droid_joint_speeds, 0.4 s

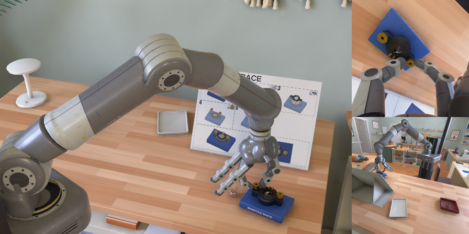R joints 41 53 27 84 -42 58 -164, 642 -195 79, 0 0 -100, -80 60 0, 19, tips 0 -22 176, 30 124 157, 0 20 178, -30 123 158. Torso joints 907. Base. Camera -292 -787 1013, 60 59 -54, 69 -73 -3

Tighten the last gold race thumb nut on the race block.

[0.02, 0.02, 0.03, -0.02, -0.02, 0.03, -0.18, 1.00, 0.000, 0.026, -0.011, 0.000, -0.020, 0.016, 0.000, -0.043, -0.020, 0.000, -0.020, 0.017, 0.000, 0.000, 0.000, 0.000]
